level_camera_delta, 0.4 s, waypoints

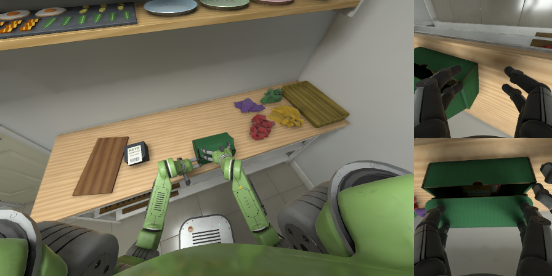R 51 663 377, -19 66 72, -97 0 -26, 126, tips 18 -74 146, 18 74 147, -18 74 146, -18 -74 147. L -88 743 315, 27 87 42, -88 40 -26, 74, tips 18 45 147, 18 -45 147, -18 -46 146, -18 45 146. Base. Camera 1666, 0 82 57, 100 0 0

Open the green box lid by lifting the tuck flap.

R514482477505498501500t500501501i500500499m500499501r500499500 L500506500498500502501t500500500i500500500m500508501r500500500 B500500500
